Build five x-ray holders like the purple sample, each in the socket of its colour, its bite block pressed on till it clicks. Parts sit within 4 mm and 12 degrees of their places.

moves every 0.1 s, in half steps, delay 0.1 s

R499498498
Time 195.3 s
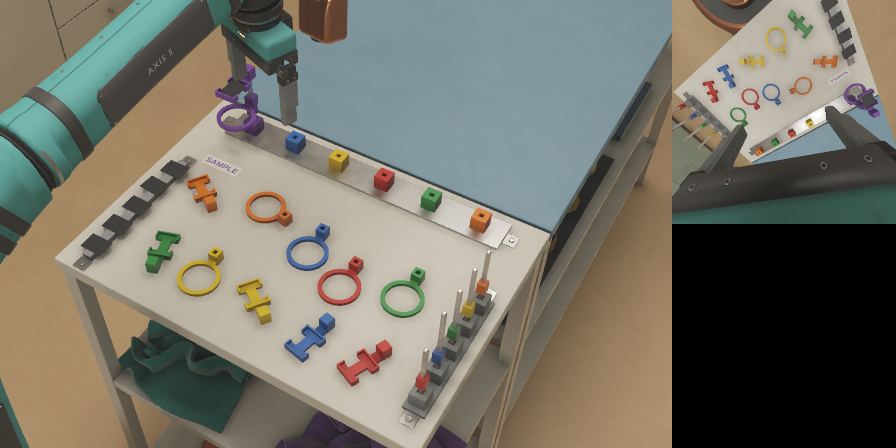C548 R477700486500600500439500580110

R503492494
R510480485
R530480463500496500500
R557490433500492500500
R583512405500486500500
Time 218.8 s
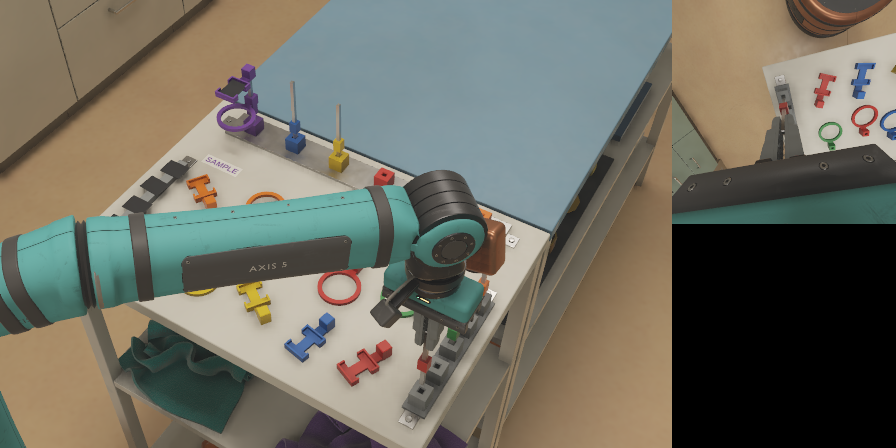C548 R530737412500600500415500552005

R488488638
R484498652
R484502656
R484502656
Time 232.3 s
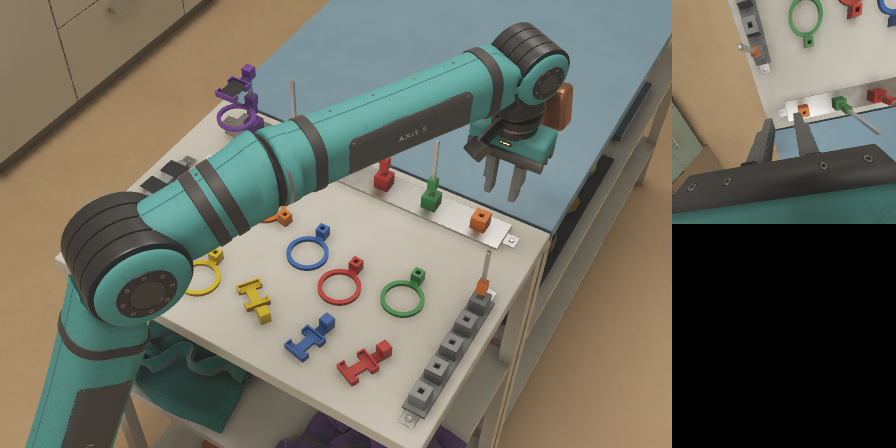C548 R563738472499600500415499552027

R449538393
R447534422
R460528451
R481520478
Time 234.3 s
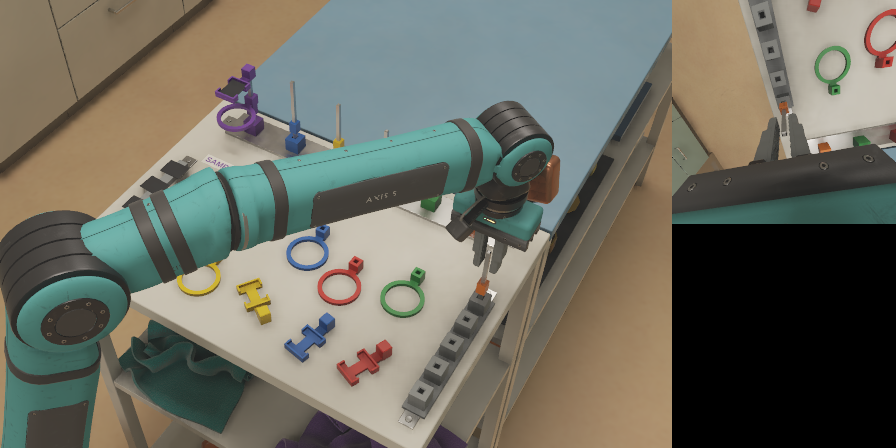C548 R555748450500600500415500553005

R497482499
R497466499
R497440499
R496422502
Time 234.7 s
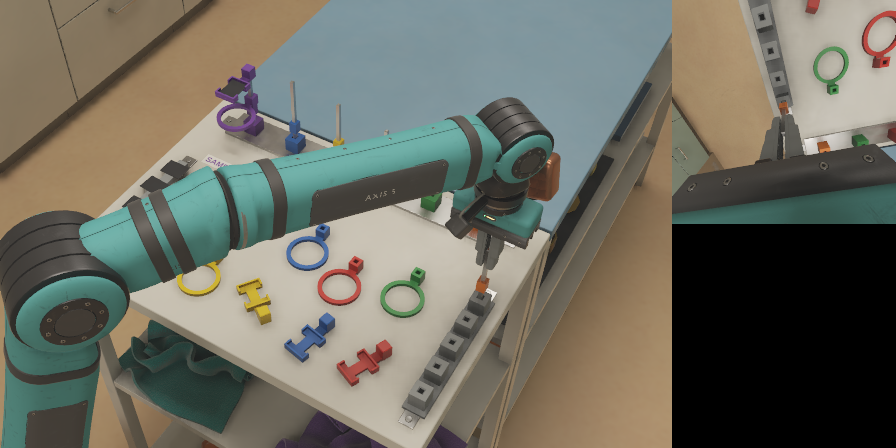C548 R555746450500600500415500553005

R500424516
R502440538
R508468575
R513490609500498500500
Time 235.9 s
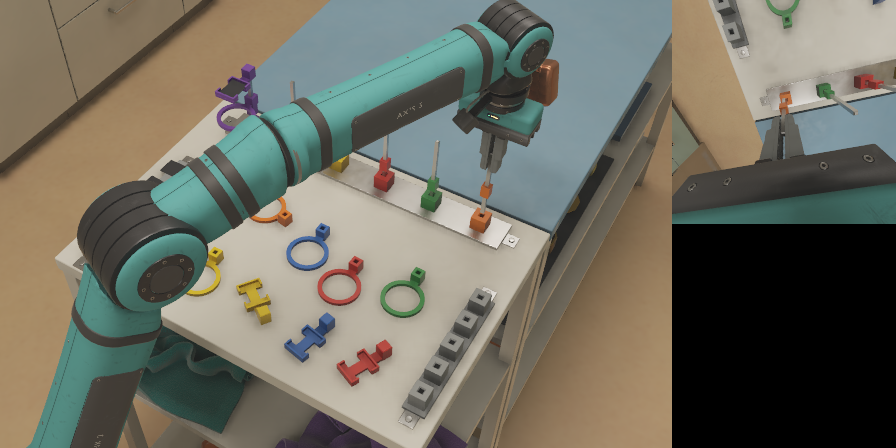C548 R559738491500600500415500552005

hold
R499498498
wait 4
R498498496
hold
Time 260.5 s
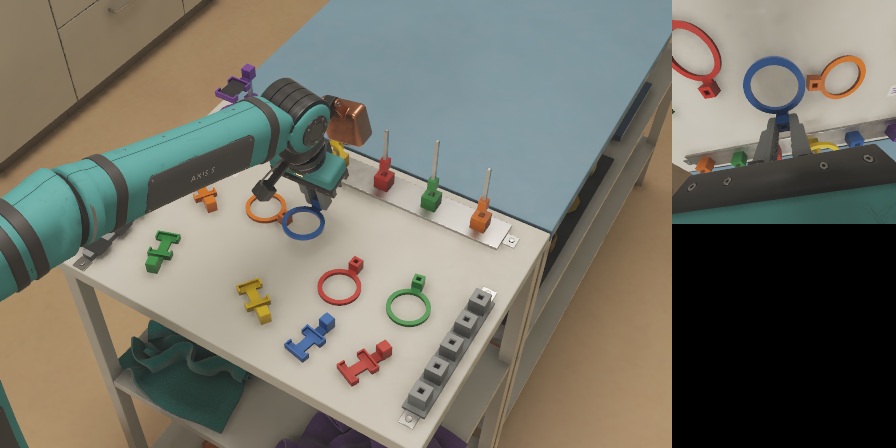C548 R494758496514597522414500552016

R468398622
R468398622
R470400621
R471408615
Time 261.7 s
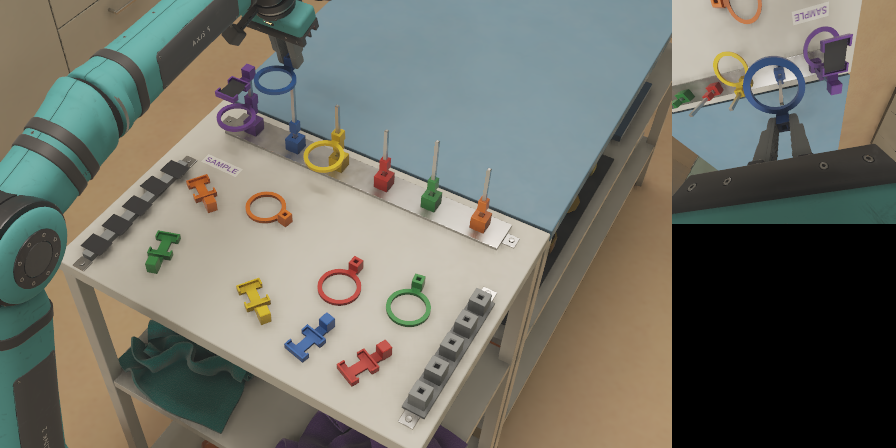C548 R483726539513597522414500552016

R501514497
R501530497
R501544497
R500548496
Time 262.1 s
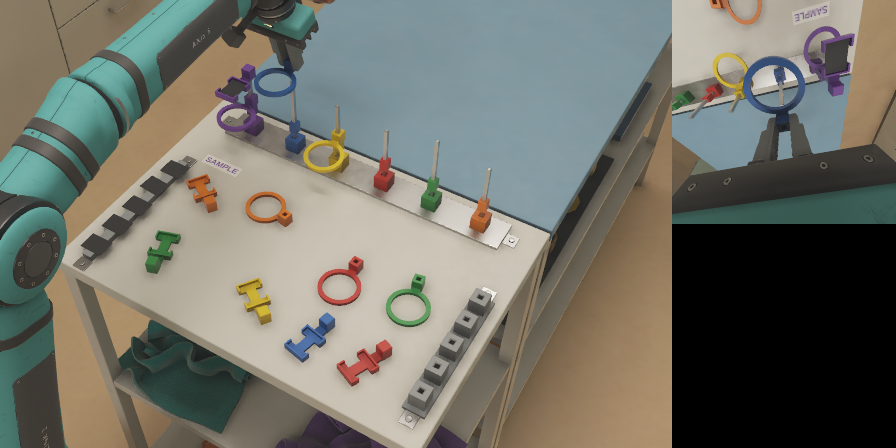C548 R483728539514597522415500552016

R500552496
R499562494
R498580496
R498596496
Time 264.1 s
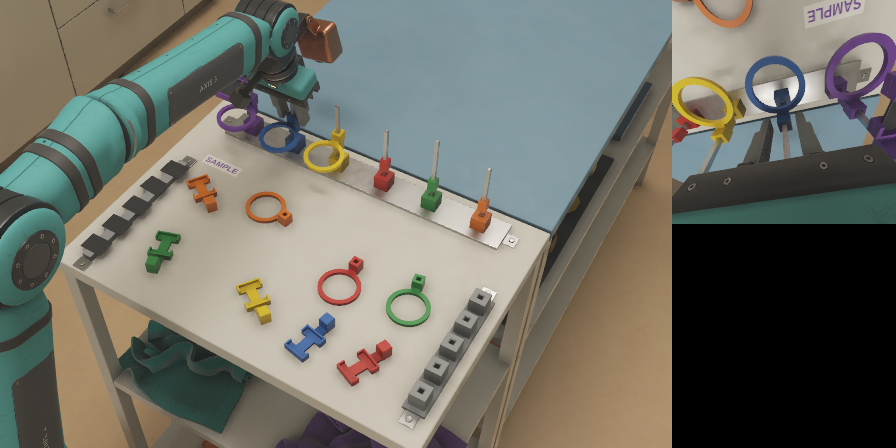C548 R483755539514597522415500552032

R499480498
R498462496
R497440495
R494432489500502500500
R483446473500518500500
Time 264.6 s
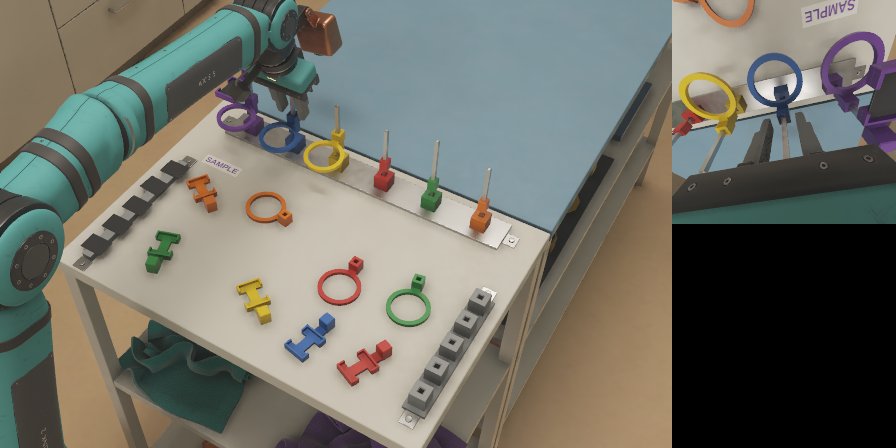C548 R483750539514597522415500552032

R469470451500538500500
R455502429501568502500
R447520415500590500497
R446534408500606500500
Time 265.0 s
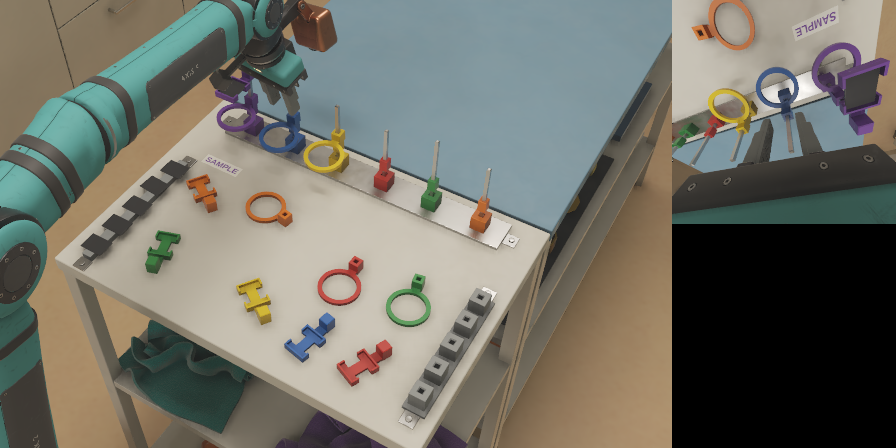C548 R479744532518597519427500568032

R451538404498612501500
R462542400498614501500
R480544395498614501500
R510542400498612501500
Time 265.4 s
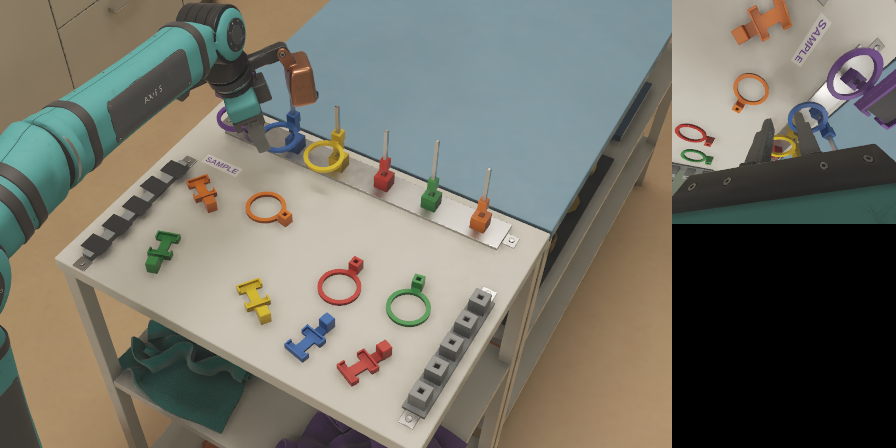C548 R470751516525597505483499599029

R539536408500610500500
R558536426498600501500
R562540442497584499500
R545542462497554499500
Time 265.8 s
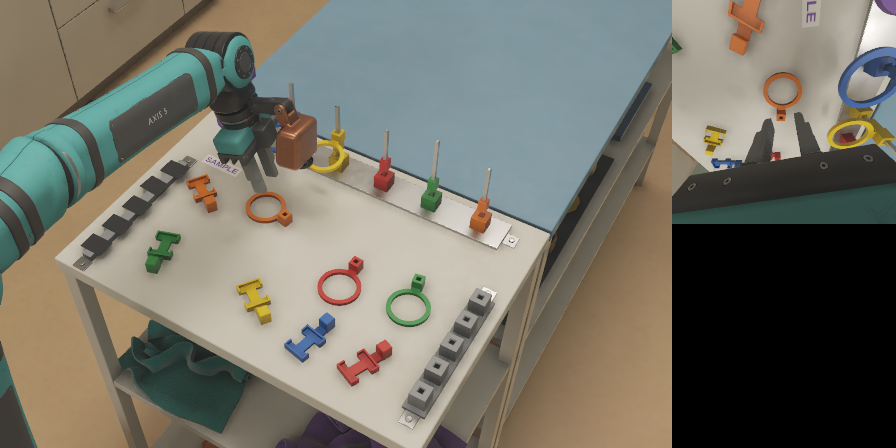C548 R474758500523597489548499588029

R524540478
R507526492500508500500
hold
R502502499
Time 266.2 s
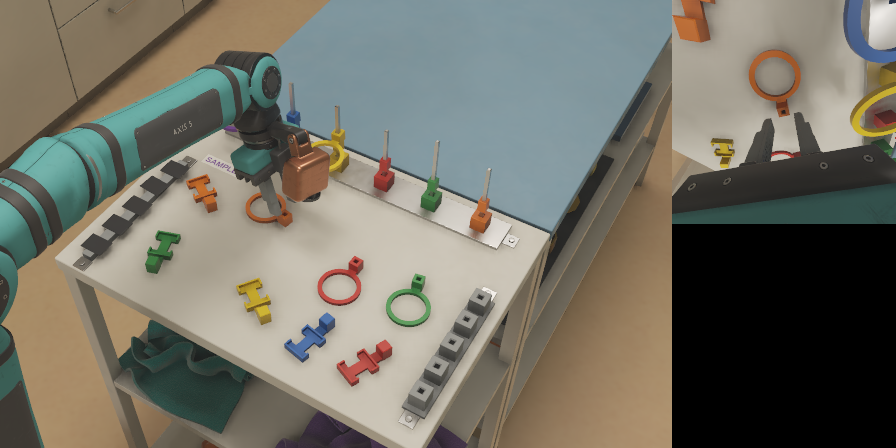C548 R480765495519597483567500574029

hold
hold
hold
R498510496
R498522496
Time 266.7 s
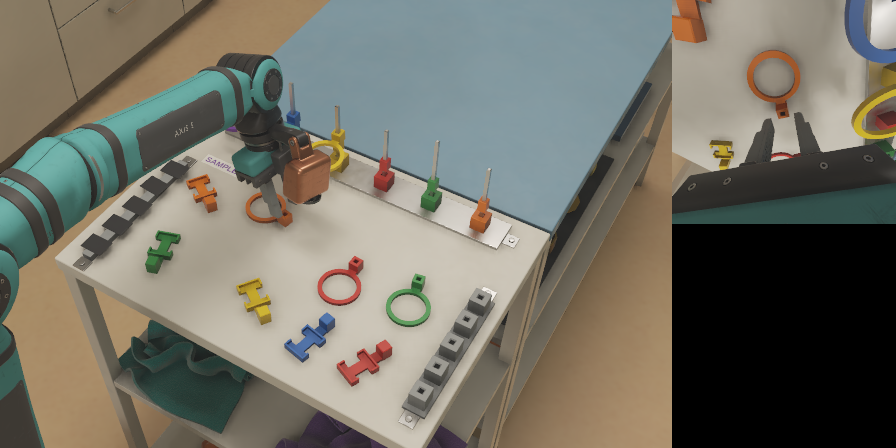C548 R480766495519597483567500574029

R498534496
R501532497
R501522497
hold
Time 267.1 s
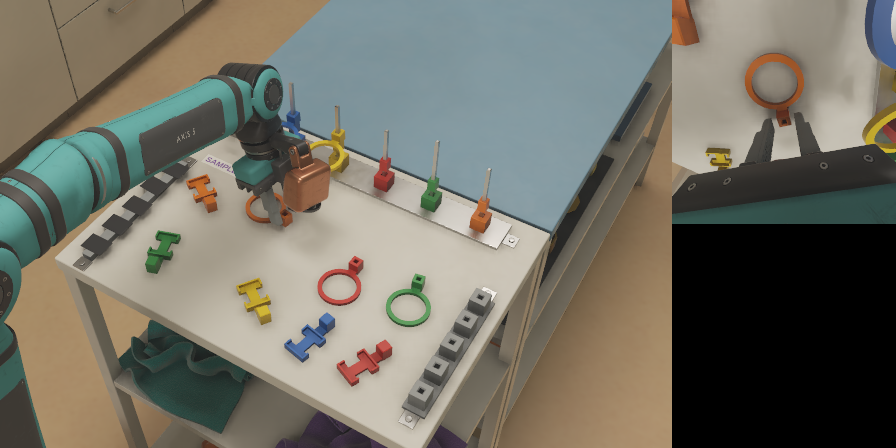C548 R480771495519597483567500574029

hold
R499496498500500500482
hold
R499498498
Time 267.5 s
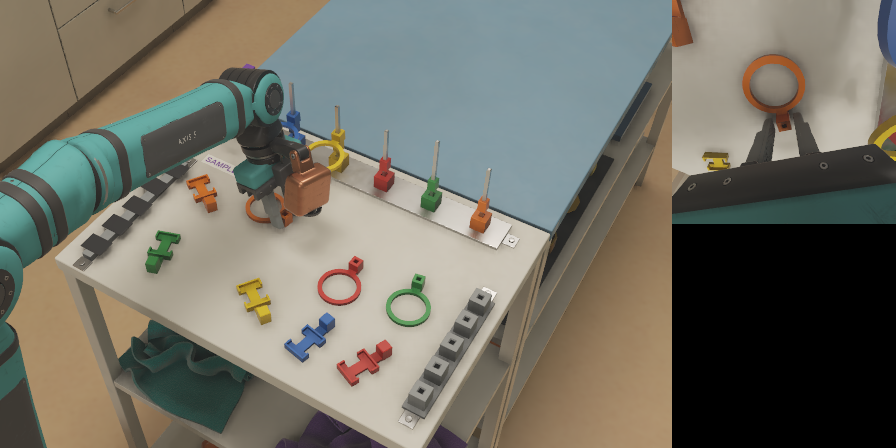C548 R480772495519597483567500574016

hold
R499498498500500500493
hold
R499498498500500500504
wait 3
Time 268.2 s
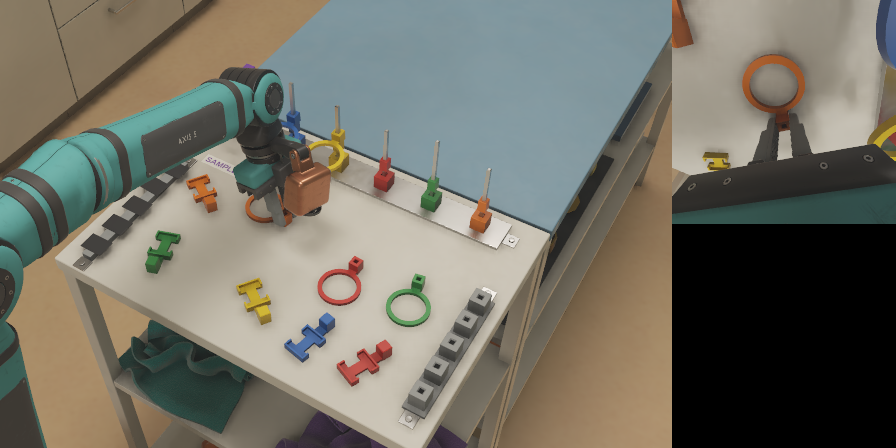C548 R480772495519597483567500574016

hold
R507482496500498500500
R520464494500492500500
R555438489500468500500
R591424483500442500500
R625418478500418500500
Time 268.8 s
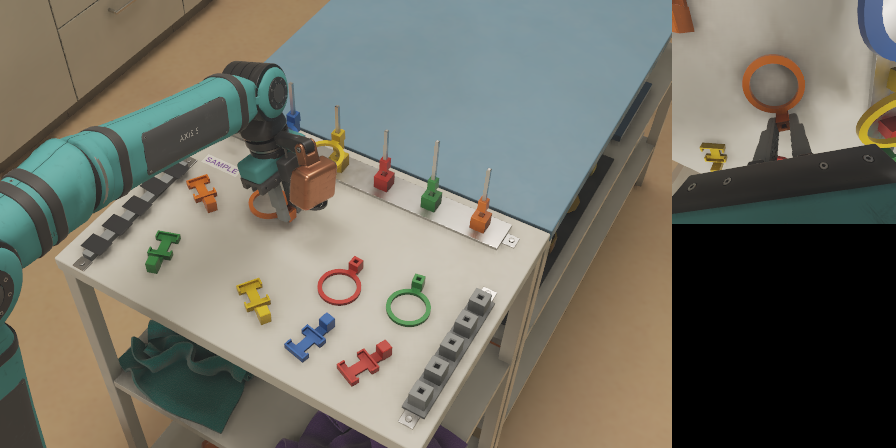C548 R484768495520597484563500578016

R642420476502406499500
R650422479501400497500
R650424483501400497500
R651424489501400497500
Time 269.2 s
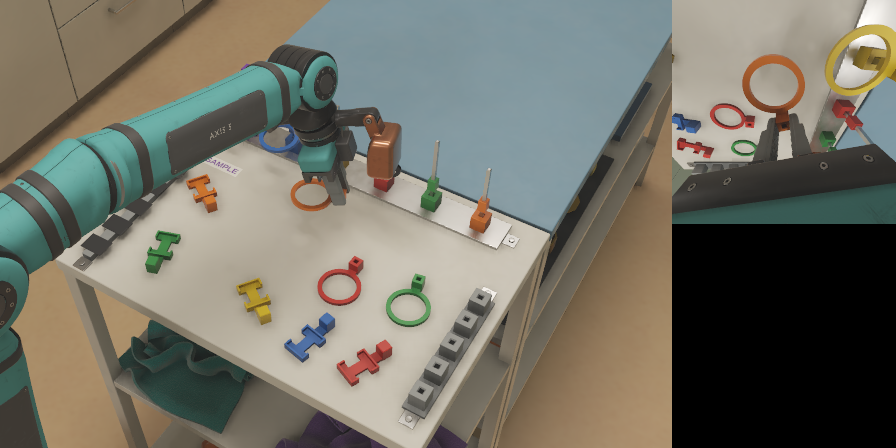C548 R507754491524597496515500599016

R651424494502400499500
R650424501502400499500
R648424505502400499500
R638432508501406497500
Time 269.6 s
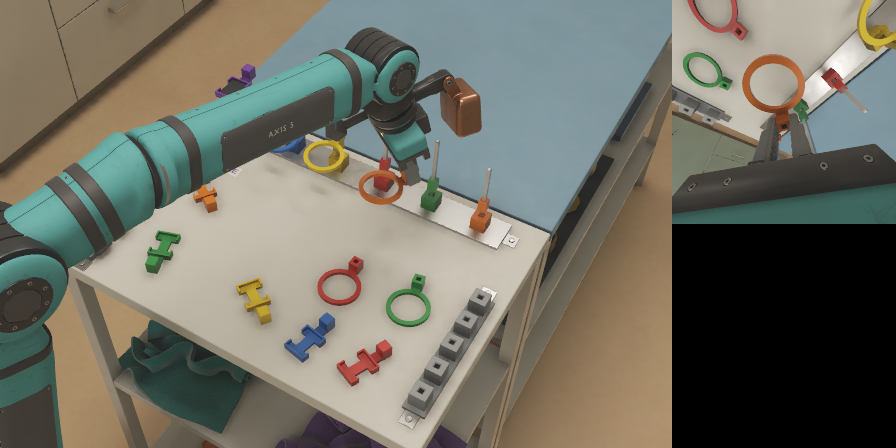C548 R533741490522597511456500590016

R626442507502416499500
R597462507502442499500
R568482504502468499500
R533496503
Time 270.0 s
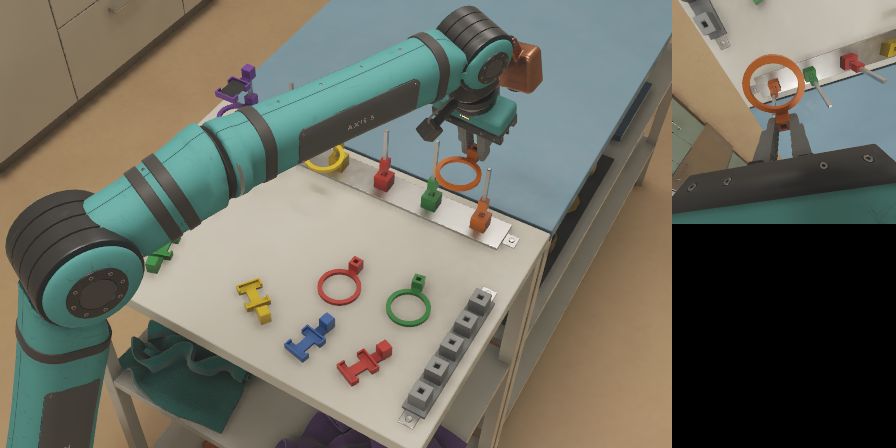C548 R556731491514597521418500557016

hold
hold
hold
hold
hold
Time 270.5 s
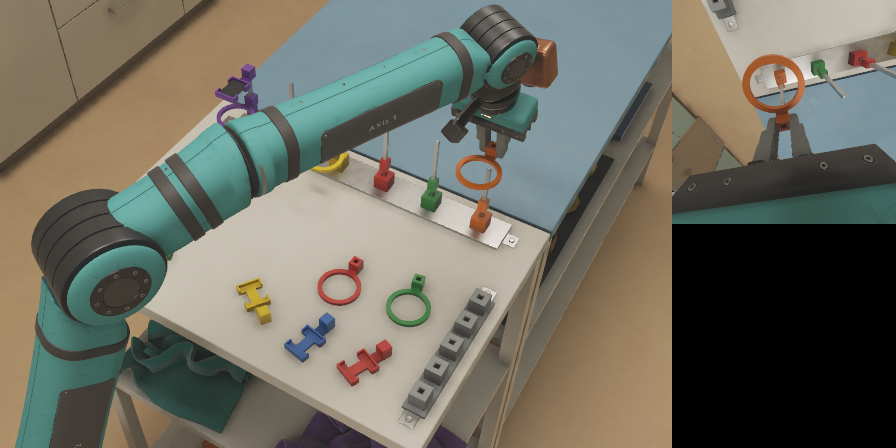C548 R560731492514597522415500553016

R496498502
hold
hold
hold
R498510501
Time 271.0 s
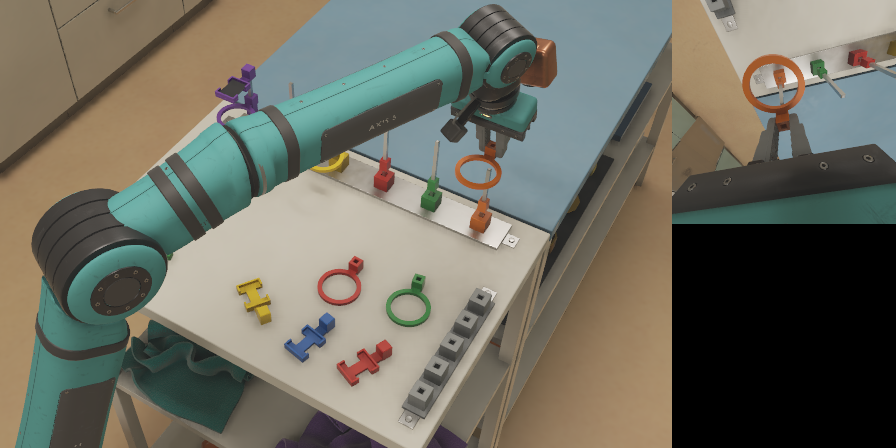C548 R560731492514597522415500553016

R498524501500498500500
R498538501
R500544500
R500538500
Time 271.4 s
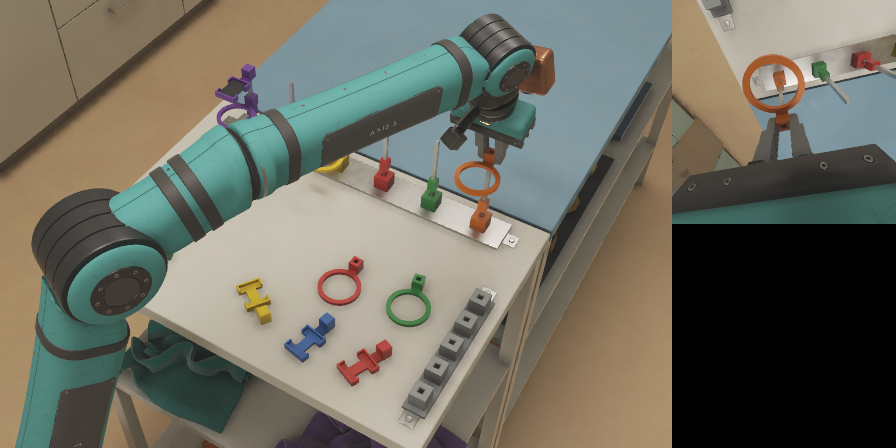C548 R560735493513597522414500552016

R497528499
R497514499
hold
hold
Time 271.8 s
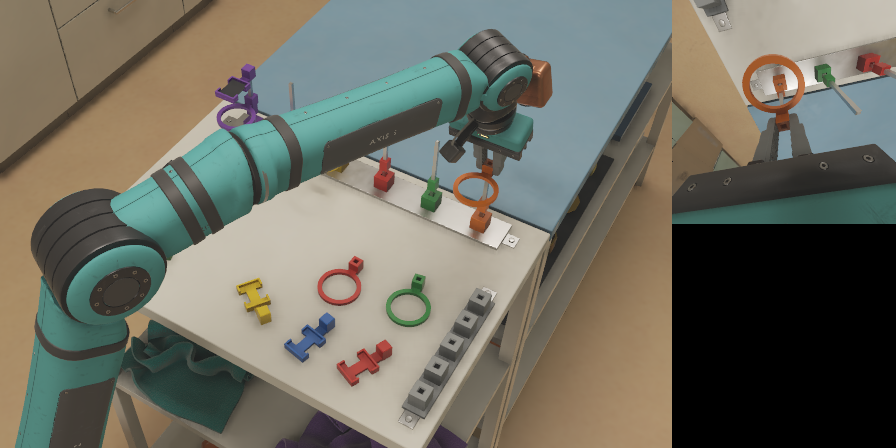C548 R560740493514597522414500552016

hold
R499510498
R497526499
R497552499
R496568497
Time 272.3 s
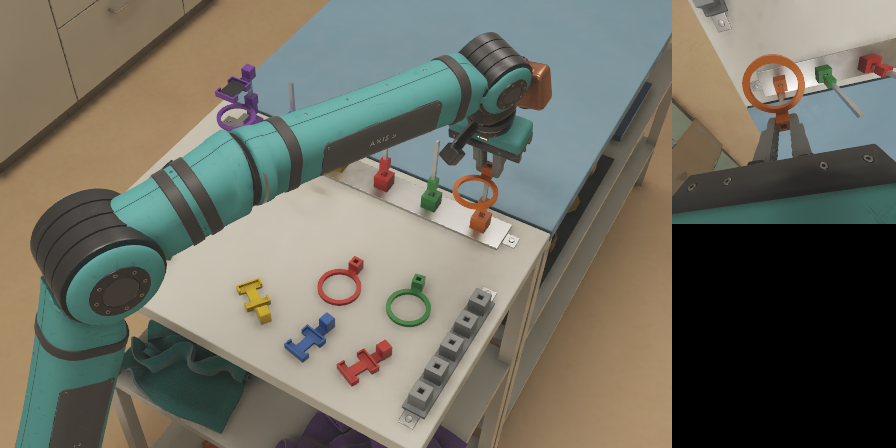C548 R560742492513597522414500552016

R496568497
R498552496
R497526499
R497510499500500500516
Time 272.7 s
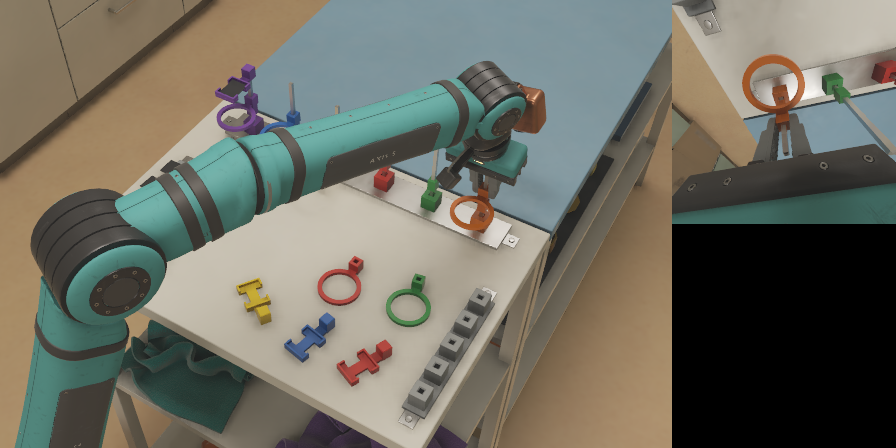C548 R560755492513597522414500552016

hold
hold
hold
hold
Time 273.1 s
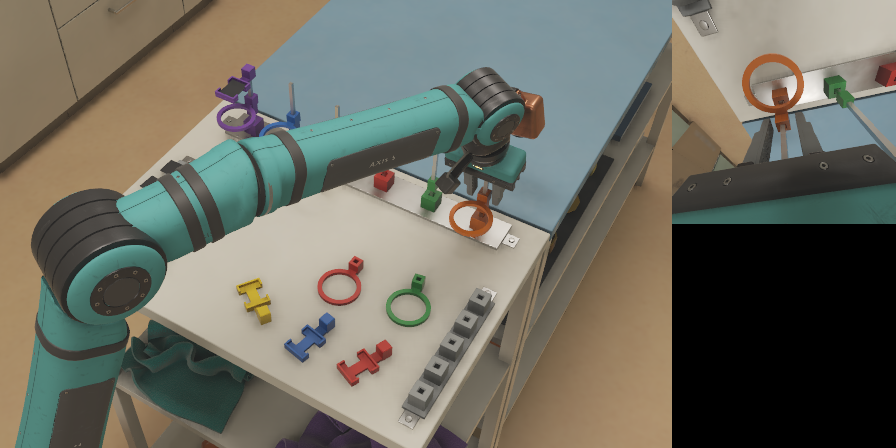C548 R560755492513597522414500552032

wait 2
R499482498
R499460498
R499426498
R497402499
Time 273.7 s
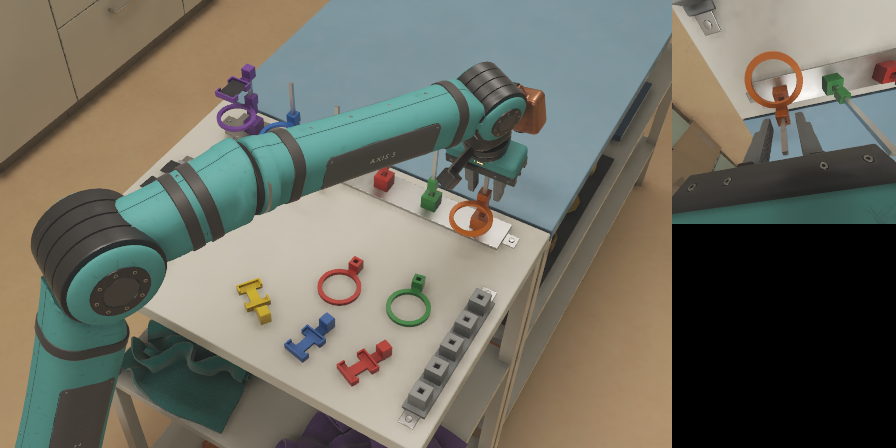C548 R560752492513597522414500552032

R496402497
R491422491500500500497
R474464473500498500500
R457504453500496500500
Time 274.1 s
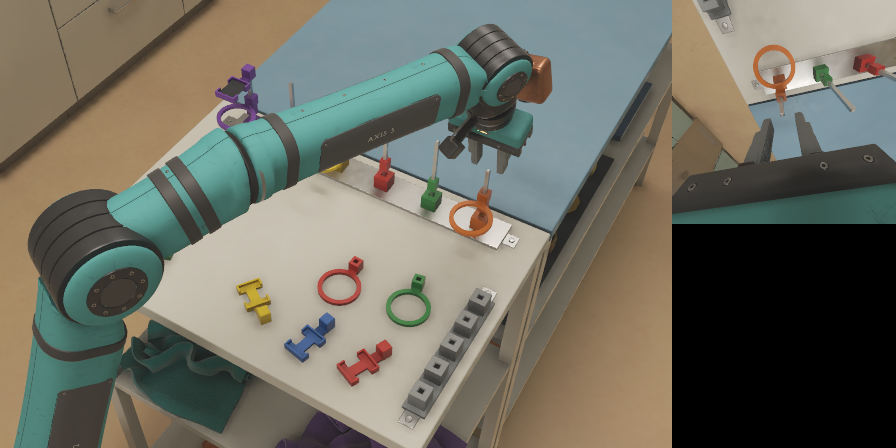C548 R559737492513597522414500552029

R435544430500492500500
R422572415500488500500
R417588408500486500500
R416592407500484500500
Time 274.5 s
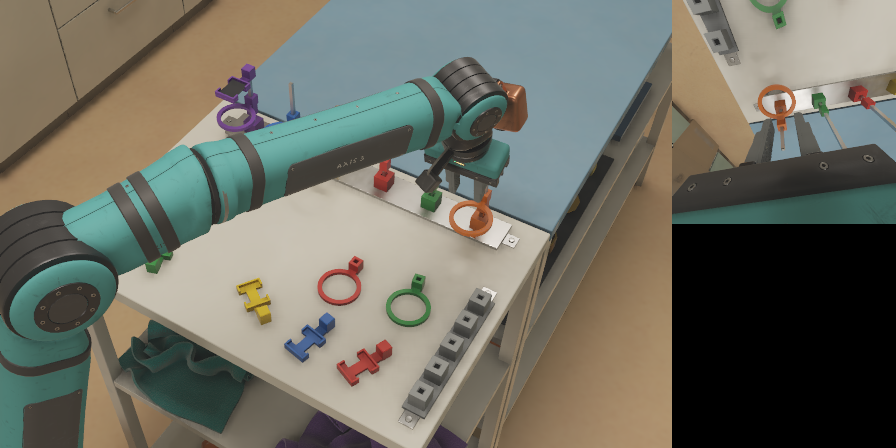C548 R548745480512597523412500547029

R422590415500486500500
R433584425498488501500
R450568445498492501500
R468550465
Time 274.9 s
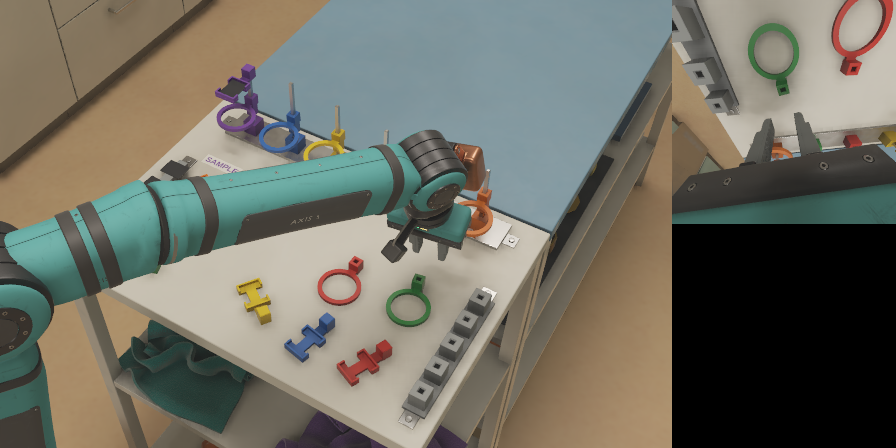C548 R536761465510597524408500540029

R484528483
R493510495
hold
R497496499
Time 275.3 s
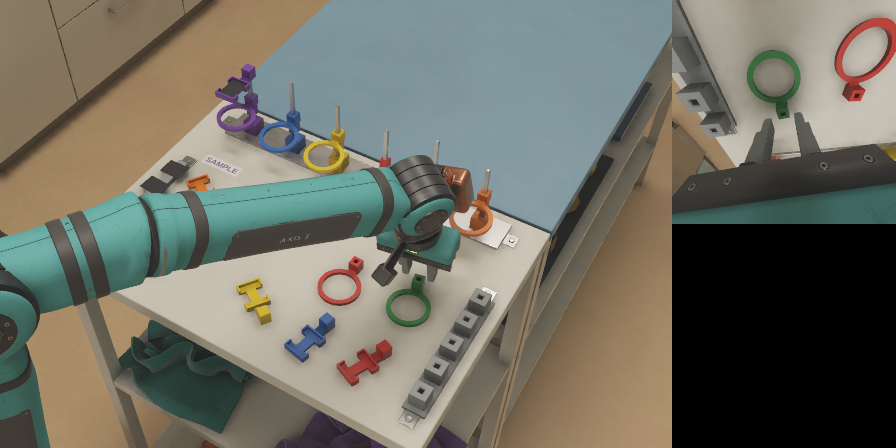C548 R533766462510597524408500539029

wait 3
R497510499500498500500
R497522499
R499534498
R499532498
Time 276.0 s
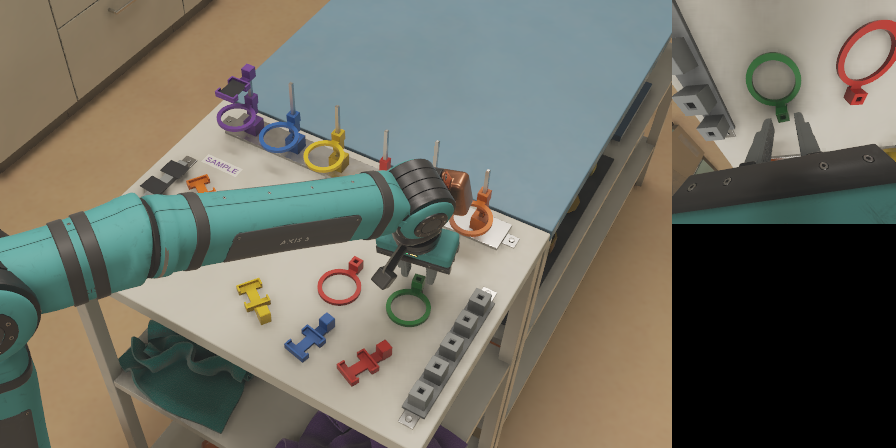C548 R533768462509597524407500538029

R499522498
R497510499
hold
R497498499502500499482
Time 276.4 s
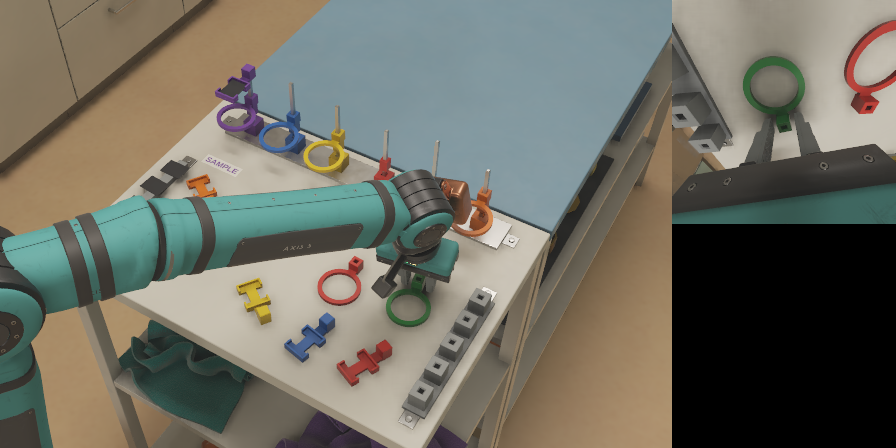C548 R533772462509597524407500538029

hold
hold
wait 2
R500498500499498498493
hold
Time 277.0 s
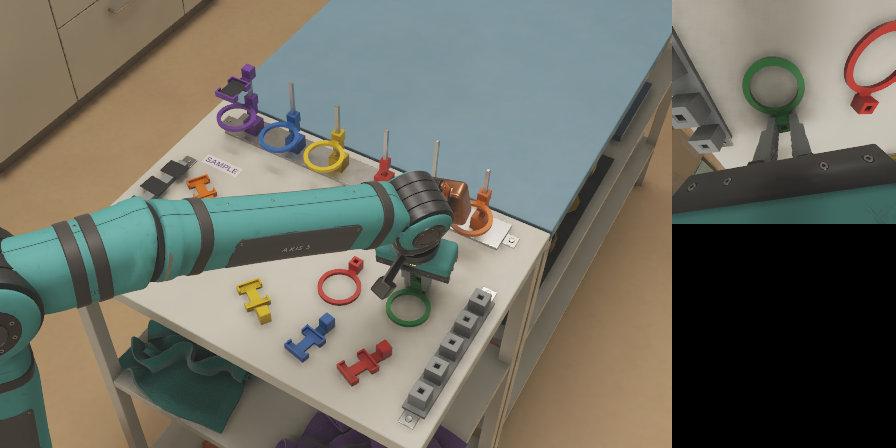C548 R533772462510597524408500538016

R498498501500500500504
hold
hold
hold
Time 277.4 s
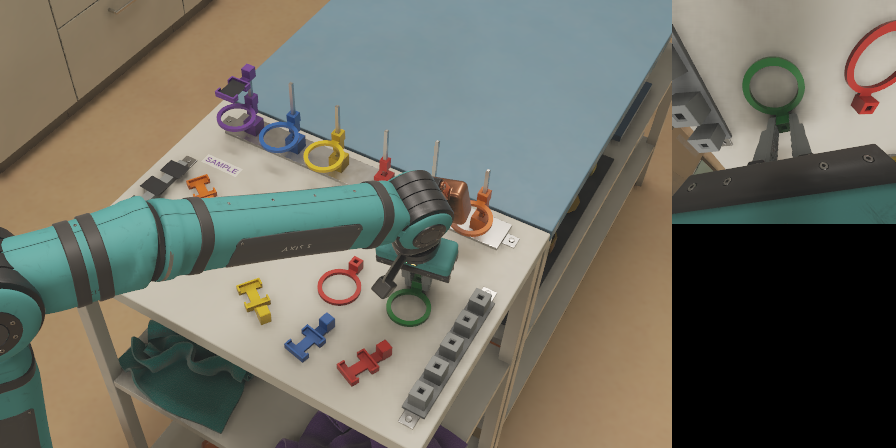C548 R533772462510597524407500538016

hold
R500480504
R500458513
R506424540500504500500
R511400567500508500500
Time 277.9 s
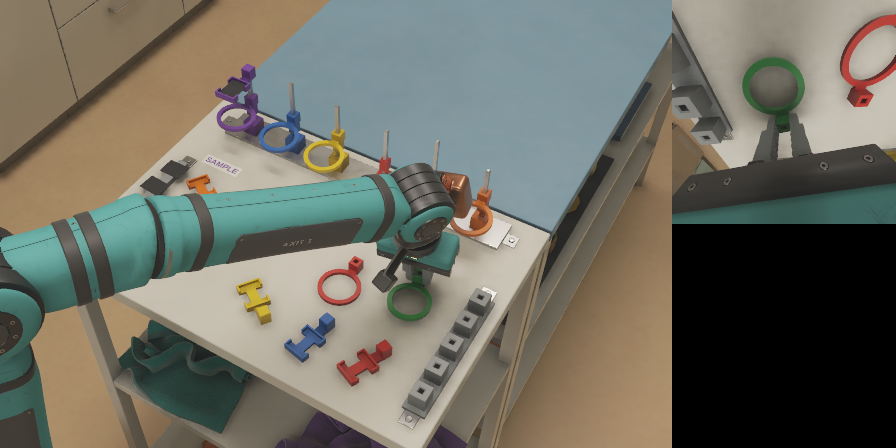C548 R533769463510597524407500538016

R517384595500512500500
R520378609500514500500
R521376616500514500500
R521378616500514500500
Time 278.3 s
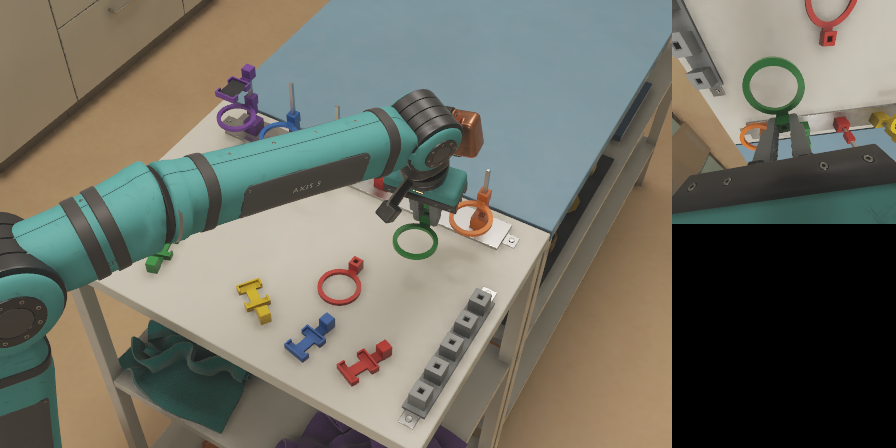C548 R536749479511597523410500544016

R518386610502512499500
R516400602502512499500
R513430579
R510460556
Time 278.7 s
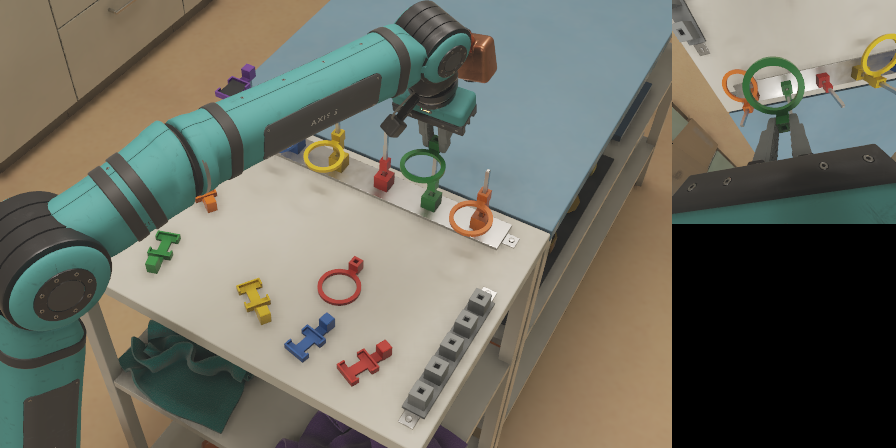C548 R540730498513597522414500551016

R506484528
R501494511
hold
hold
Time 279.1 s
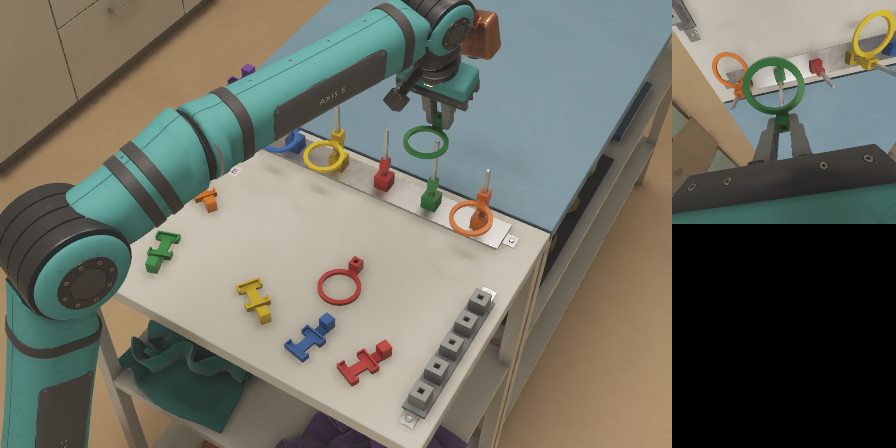C548 R541727504513597522414500552016

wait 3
R498498496
hold
hold
R499496498
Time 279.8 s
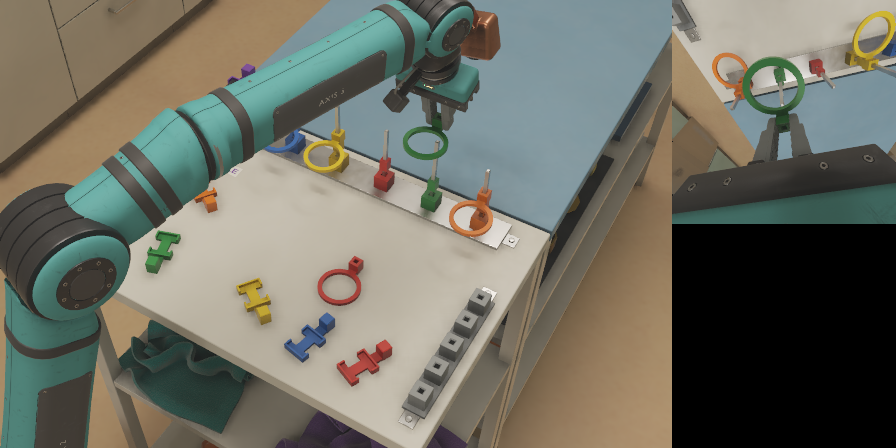C548 R541727504513597522414500552016

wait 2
R499514498500502500500
R499530498
R499544498
R499546498
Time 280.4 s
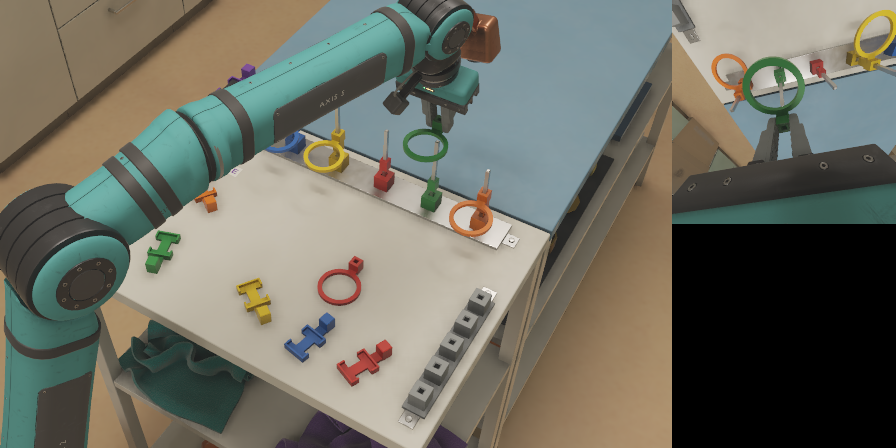C548 R541730504513597522415500552016

R496550497
R496556497
R496576497
R499592498
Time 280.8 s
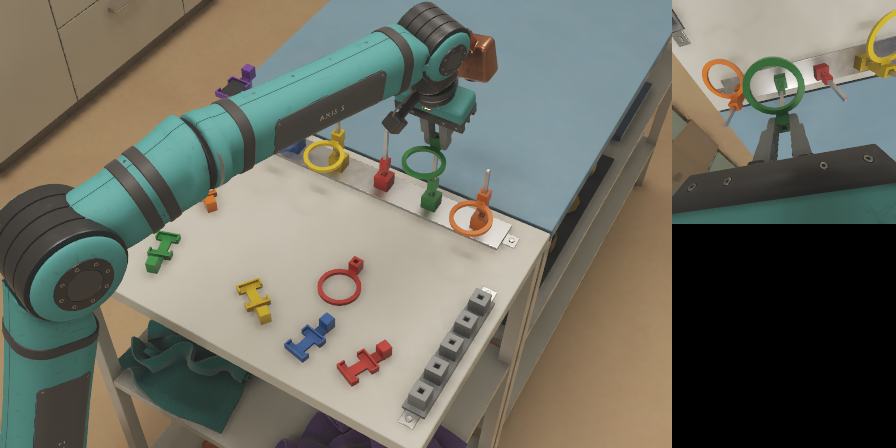C548 R541739504513597522415500552016

R499588498
R499566498
R496534497
R496512497500500500516
